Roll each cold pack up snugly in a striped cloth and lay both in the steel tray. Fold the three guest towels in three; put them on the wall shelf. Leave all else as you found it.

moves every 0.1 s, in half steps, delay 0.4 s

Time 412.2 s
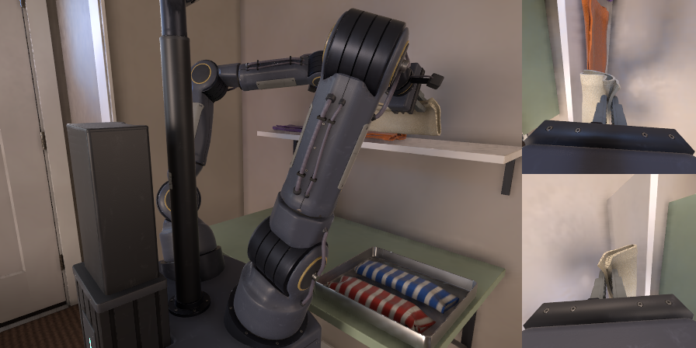C513 R605505474570541559469591474010e531485367 L578505506569541559531409527008e460487492

hold
hold
hold
hold
hold
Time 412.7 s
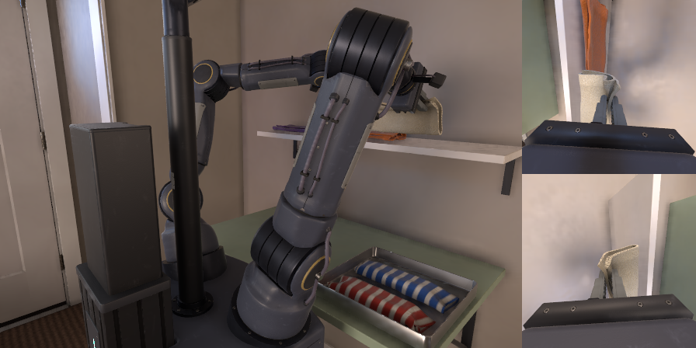C513 R605505474570541559469591474010e533485367 L578505506570541559531409527008e462488492

R503498499 L503498499
R510498497 L510498497
R524500494 L524500494
R535500492 L535500492
R544500491 L541500492
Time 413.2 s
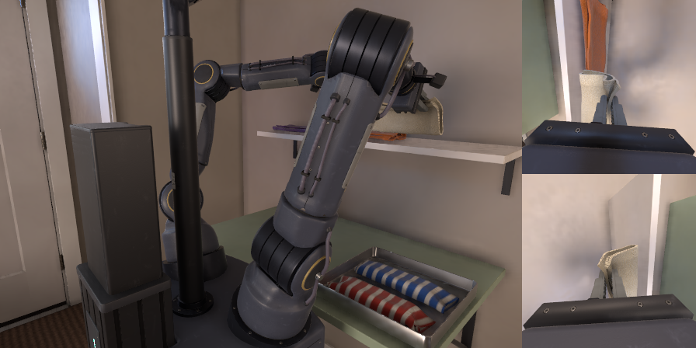C513 R606505474570541559469591474010e533485367 L579505506569541559531409527008e462488492

R548500492 L546500492
R549498495 L548500492
R551500496 L549502495
R550502498 L548502497
R548502499 L548502499
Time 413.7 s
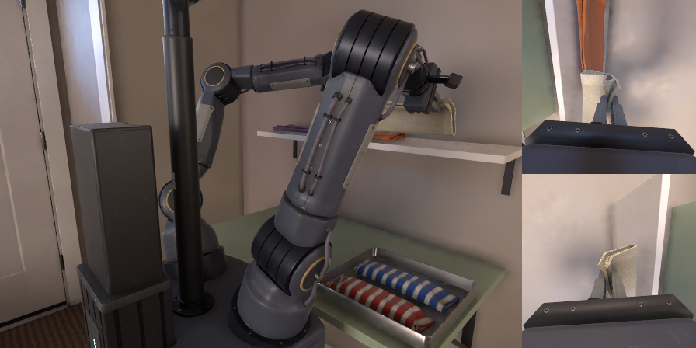C513 R614506472570541559469591474010e535486369 L587506504569541559531409527008e470489491

R547502501 L546500502
R546502502501498498500 L548502503
R549504506 L549506506
R552508509 L552508509
R555514512 L555512512
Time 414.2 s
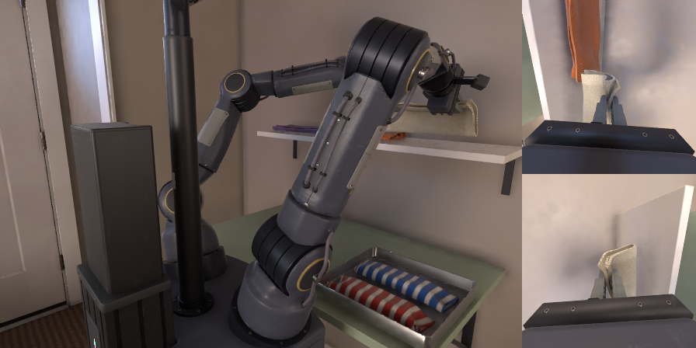C513 R628506472570541559469591474010e541487373 L601507504569541559531409527008e483494488

R555516514 L555518514
R548520514 L546520513
R536522512500500500500 L537522510
R519524505499500502500 L521524506500500500500
R506526500497500503500 L506528500497500503500
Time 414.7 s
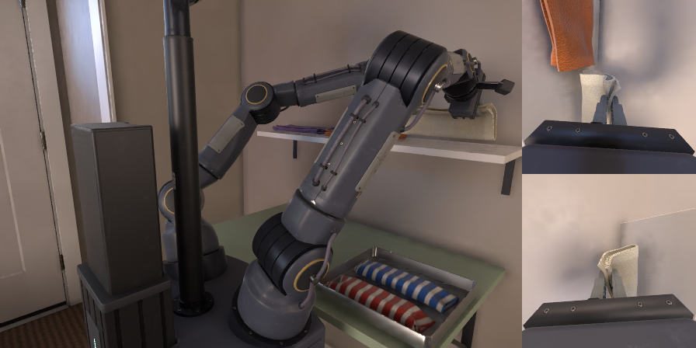C513 R643509474569540560470591473010e550490378 L615509506569541559531409527008e498503484

R495530496495500507500 L493530497495500507500
R488532493493500508500 L488532493493500508500
R486528492492500510500 L486526492493500508500
R484522492490500509500 L486522491492500510500
R485518490490500509500 L486518491492500510500
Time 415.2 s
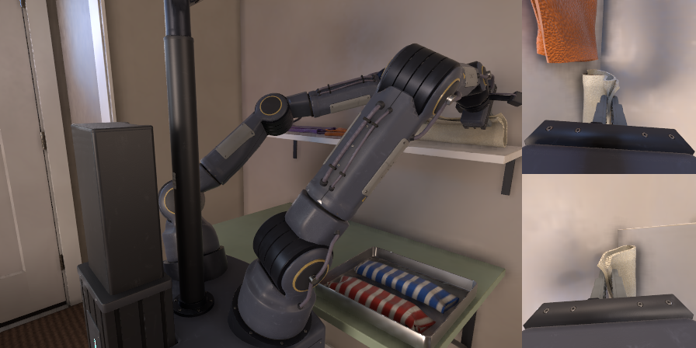C513 R650516476568543559468590472010e557494383 L622517507569543559533410528008e506510482

R485516490492500510500 L485518490490500509500
R486514491492500510500 L484514492490500509500
R486512491492500510500 L484512492491500512500
R488512491491500512500 L486514491491500512500
R488512491491500512500 L488514491490500509500
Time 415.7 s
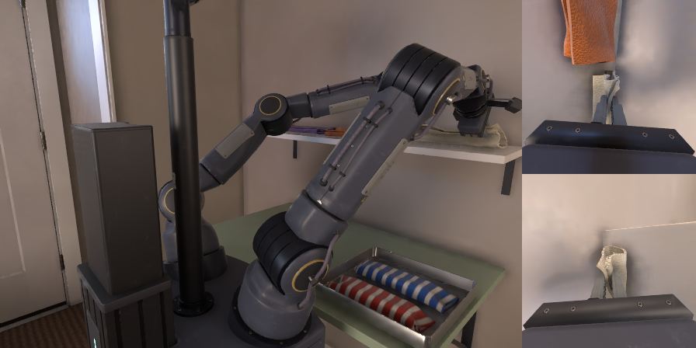C513 R647523473564553556461585465010e557494382 L620523505565553555540415534008e506510483

R488512493490500509500 L489512494490498509500
R489510494490500509500 L489510496492498510500
R491508495493500508500 L489510494492500510500
R491506496493500508500 L489506494493500508500
R493504497 L491504496496500505500
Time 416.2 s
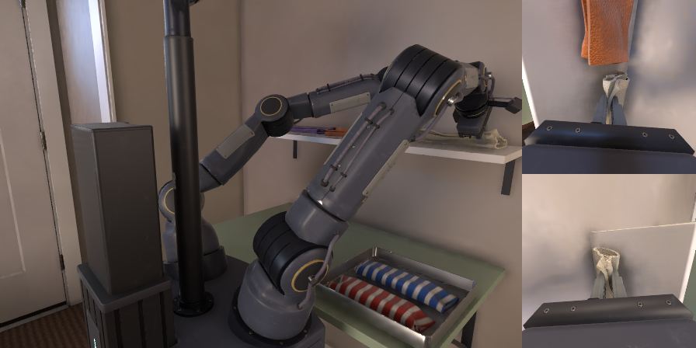C513 R645527471559562552453578459010e557495382 L617527503559563550547422541008e507511482

R494502498497500503500 L494502498499500504500
hold
L496500499
hold
hold
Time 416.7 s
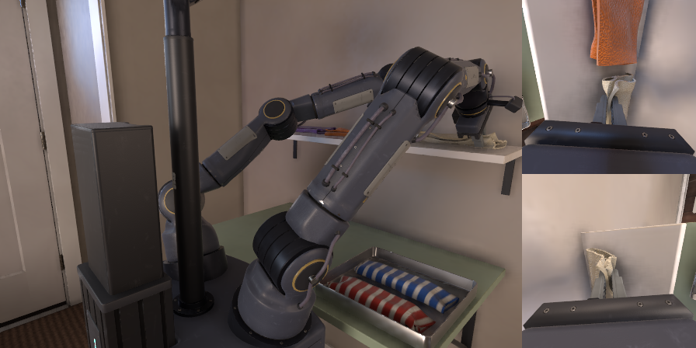C513 R643529470555569548448573455010e558495384 L616529502555569547552428545008e509513481

hold
hold
hold
L493500502
hold
L495498502498500499500
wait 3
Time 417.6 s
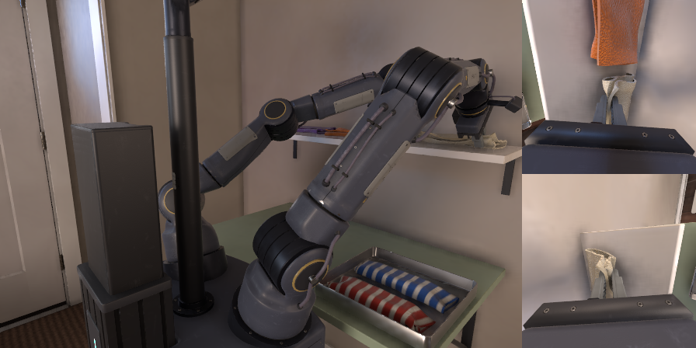C513 R643529470554569547448572455010e559495384 L616529502554569547553428545008e509513481

R499496502500502500506 L497496501500500500508
R500494504500502500513 L499494504500500500515
R500492504 L500494504
R501492503500500500514 L500494504500500500522
R501492503 L501492503
R500494504 L499492502
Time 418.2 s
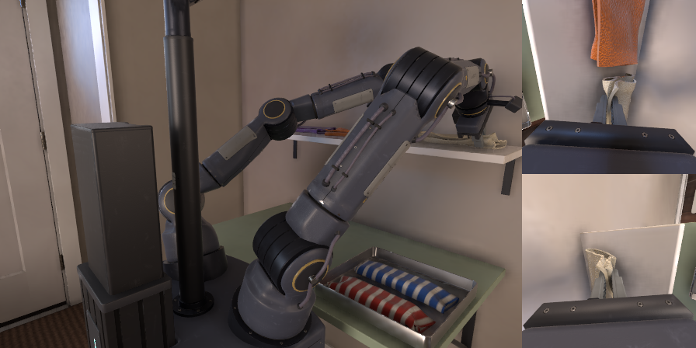C513 R643529470555569547448572455010e559495384 L616529502555569547552428545008e509513481

R499494504
hold
R493496497 L493498497
R488498491 L488498493
R482498487 L483496489
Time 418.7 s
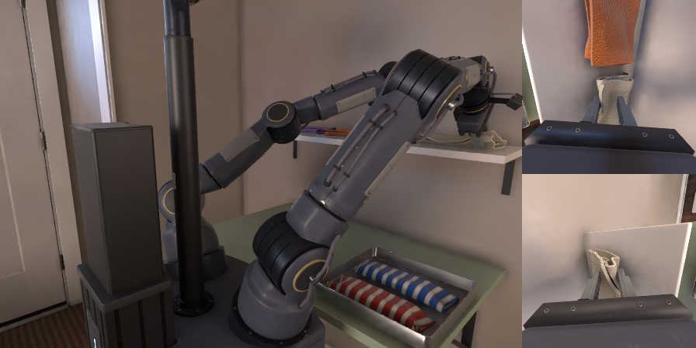C513 R644528471555569547447572455030e560496386 L617528503555570547553428545030e511515479

R478498485 L478498485
R477498483 L476498484e480484520
R477498483 L474500484
R475498482 L475500482
R475496482 L475498480
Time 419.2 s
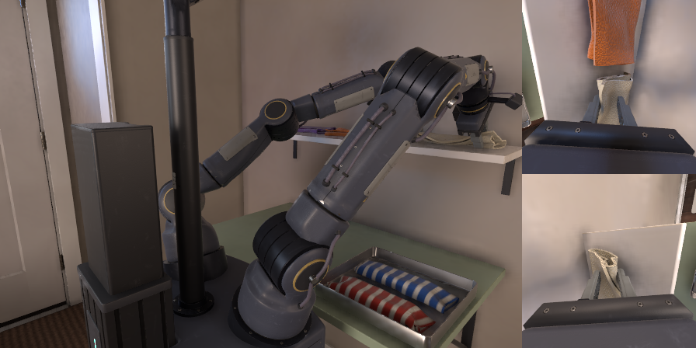C513 R643528470555569547447572455030e558495384 L615528501555569547553428545030e509513480

R475492482 L474494479
R474488479 L474488479
R474486479 L473486481
R475486482 L477488483
R485492490 L483492489
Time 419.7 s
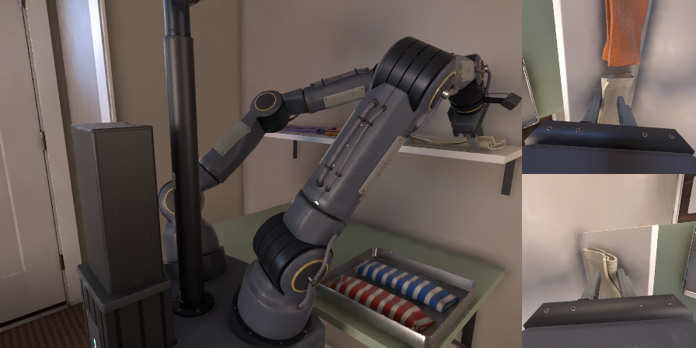C513 R637527465555569547447572455030e553492379 L610528497555569547552428545030e503508484

hold
L497498501
hold
hold
hold
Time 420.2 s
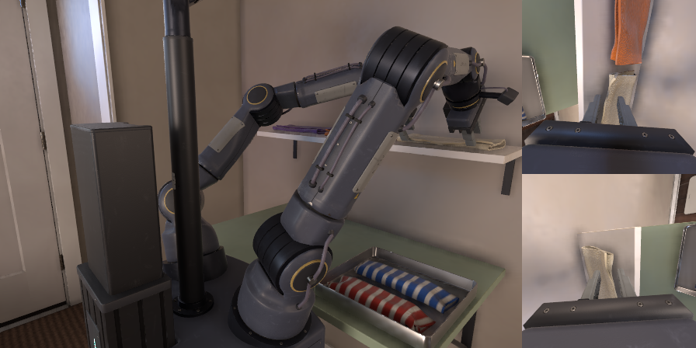C513 R632525460555569547447572455030e547490375 L604525492555569547552428545030e499504484

R491494496 L493496497
R485492490500500500504 L486492491500500500505
R475486482 L475486482
R467484475498500499509 L467482475500500500509
R459480467 L459480467
R453480461500498500515 L455480462500500500525
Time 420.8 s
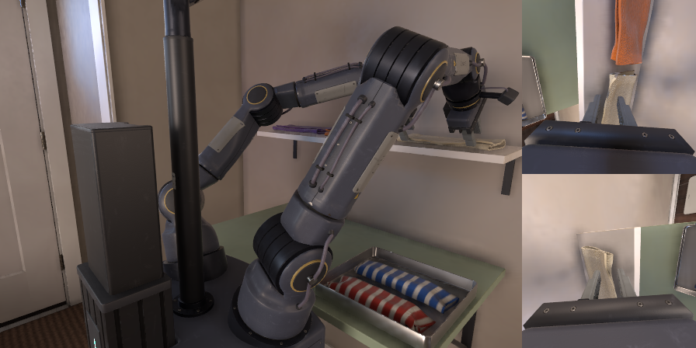C513 R632525460555569547447572455030e547490374 L604525492555570547553428545030e499503484

R449478459 L450480458
R449480459500500500519 L449482459500500500520e472480500
R451484460 L450484462
R451484460497500501523 L452484463500500500523
R449484459 L450484458
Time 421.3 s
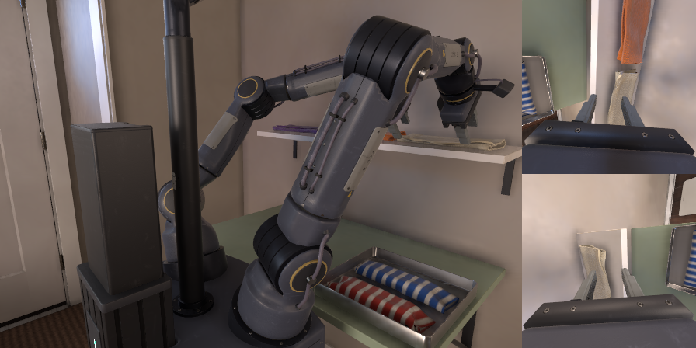C513 R624521453555569547448572455053e538487368 L596521485555569547553428545053e492498484

R449486459500500500519 L450486458500500500519
R454488463 L452490463
R459490467500500500505 L459490467499500502505
R470494478 L471494476
R482496487 L482496487
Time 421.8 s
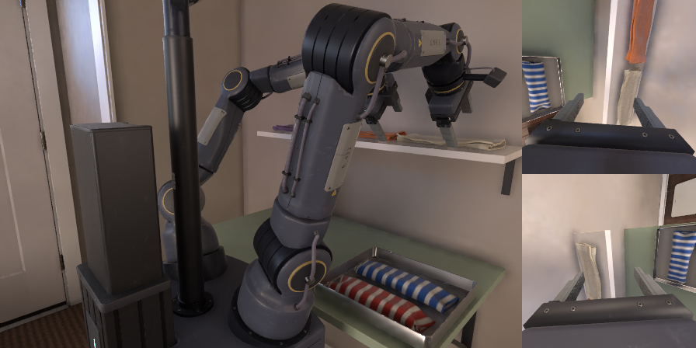C513 R611517442554570547447572454091e523485361 L584517474555569547553428545092e484493483

R489498494 L489498494
hold
hold
hold
hold
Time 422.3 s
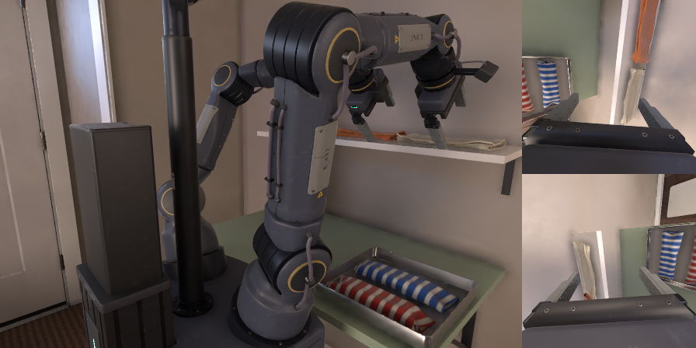C513 R603515435554570547448572454110e512486356 L575515467554570547553428545110e479490481

hold
hold
hold
hold
hold
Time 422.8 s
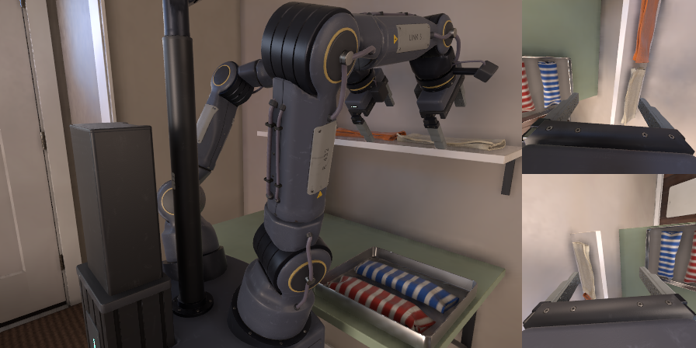C513 R602515435554570547447572454110e512486356 L575515467554570547553428545110e479490481

hold
hold
hold
hold
hold
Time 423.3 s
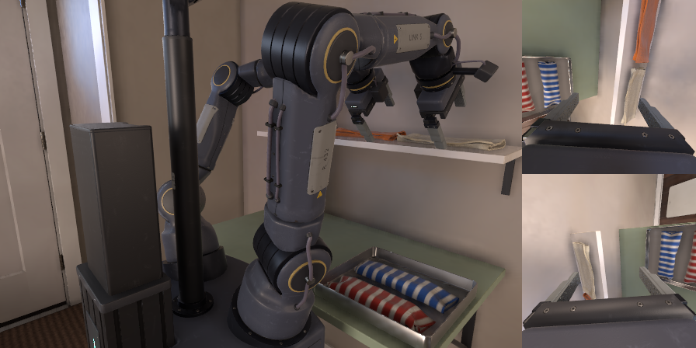C513 R602515435554570547447572454110e512486356 L575515467554570547553428545110e479490481

done
